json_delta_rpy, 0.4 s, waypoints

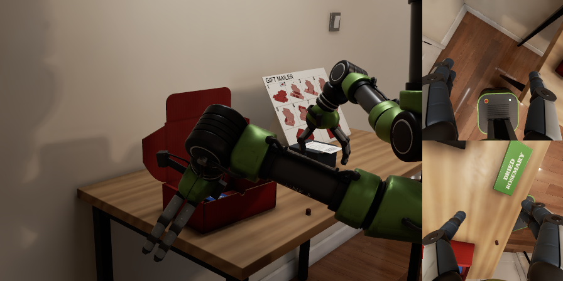R 231 -484 99, -10 -2 -100, -97 23 9, 97, tips 0 -58 146, 12 57 147, -12 57 147. L 500 88 122, 46 -5 -89, -10 -99 1, 126, tips 0 76 146, 12 -74 147, -12 -74 147. Base. Camera 273 820 501, 20 -94 -27, -98 -21 1

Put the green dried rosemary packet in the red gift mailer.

{"right": {"position": {"x": -74.1, "y": -54.4, "z": -16.6}, "rotation": {"roll": -4.3, "pitch": -2.5, "yaw": -25.5}, "thumb": {"thumb_x": 0.0, "thumb_y": -0.2, "thumb_z": 0.0}, "index": {"index_x": 0.0, "index_y": 0.3, "index_z": 0.0}, "middle": {"middle_x": 0.0, "middle_y": -0.1, "middle_z": -0.1}}, "left": {"position": {"x": 0.5, "y": -0.2, "z": 0.7}, "thumb": {"thumb_x": 0.0, "thumb_y": -0.1, "thumb_z": 0.0}, "index": {"index_x": 0.0, "index_y": 0.1, "index_z": 0.1}}, "base": {"forward": -0.2, "left": -0.1, "turn_left": 0.1}}
